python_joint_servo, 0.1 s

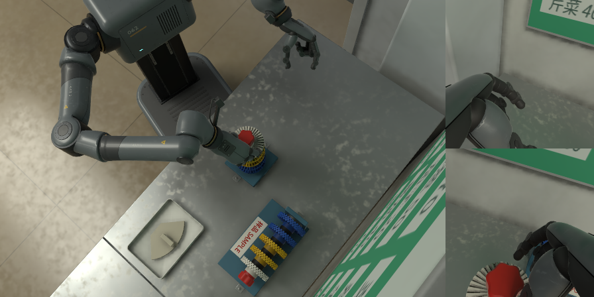R joints 81 54 -61 88 -95 60 -132, 602 15 254, -12 36 -92, 98 20 -5, 40, tips 10 4 123, 26 77 125, 6 44 75, -13 40 67. L joints 37 133 -30 135 -100 40 -53, 489 285 273, 54 -44 -72, -55 -83 9, 37, tips 17 -10 123, 27 -83 125, 6 -44 75, -13 -40 67. Torso joints 579. Base. Camera 978 -135 1534, -31 7 -95, 55 83 -12
right.servo_j([1.410, 0.946, -1.067, 1.534, -1.656, 1.056, -2.299])
right.gripper.move(0.040)
right.move_thumb(0.010, 0.004, 0.123)
right.move_index(0.026, 0.077, 0.125)
right.move_middle(0.006, 0.044, 0.075)
right.move_ring(-0.013, 0.040, 0.067)
left.servo_j([0.641, 2.325, -0.516, 2.353, -1.737, 0.699, -0.920])
left.gripper.move(0.037)
left.move_thumb(0.017, -0.010, 0.123)
left.move_index(0.027, -0.083, 0.125)
left.move_middle(0.006, -0.044, 0.075)
left.move_ring(-0.013, -0.040, 0.067)
torso.move(0.579)
base.move(0.000, 0.000, 0.000)

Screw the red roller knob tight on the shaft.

right.servo_j([1.456, 0.881, -1.103, 1.546, -1.708, 1.050, -2.193])
right.gripper.move(0.031)
right.move_thumb(0.017, 0.014, 0.124)
right.move_index(0.026, 0.079, 0.125)
right.move_ring(-0.013, 0.040, 0.066)
left.servo_j([0.635, 2.321, -0.521, 2.346, -1.742, 0.693, -0.924])
left.move_thumb(0.017, -0.009, 0.123)
left.move_ring(-0.013, -0.041, 0.066)
torso.move(0.580)
